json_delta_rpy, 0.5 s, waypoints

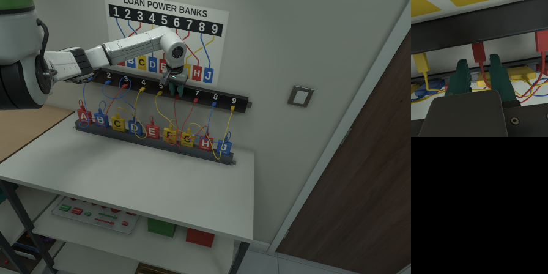R 930 -114 1127, 36 1 -93, 1 -100 -1, 27. Base. Camera 53 -379 1549, 81 10 -58, 21 -97 13

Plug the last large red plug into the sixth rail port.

{"arm": {"position": {"x": -156.7, "y": -16.2, "z": 8.9}, "rotation": {"roll": 0.2, "pitch": 0.3, "yaw": -14.3}}, "base": {"forward": 0.2, "left": 0.0, "turn_left": 0.0}}
